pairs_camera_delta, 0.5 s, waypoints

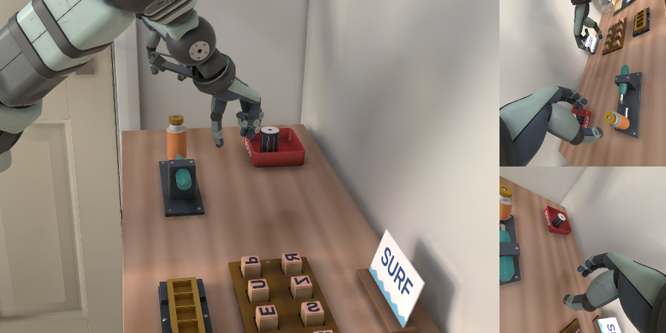R -26 -50 1083, -3 90 43, 73 -27 62, 45, tips 13 10 104, 20 68 105, 5 68 105, -9 33 56. L -155 -182 1279, -3 90 43, -89 -21 40, 48, tips 14 -10 104, 20 -71 105, 5 -70 105, -8 -34 53. Base. Camera 1415, 3 -90 -43

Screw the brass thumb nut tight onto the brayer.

R: position x=+0 y=+0 z=+0 grip=-1 thumb thumb_x=+0 thumb_y=+0 thumb_z=+0 index index_x=+0 index_y=-1 index_z=+0 middle middle_x=+0 middle_y=-1 middle_z=+0 ring ring_x=+0 ring_y=+0 ring_z=+0 | L: position x=-3 y=-12 z=-2 rotation rx=+0.1 ry=-1.9 rz=-0.7 grip=+7 thumb thumb_x=-1 thumb_y=+4 thumb_z=+0 index index_x=+0 index_y=-3 index_z=+0 middle middle_x=+0 middle_y=-3 middle_z=+0 ring ring_x=+0 ring_y=+0 ring_z=+2 | base forward=+0 left=+0 turn_left=+0.0
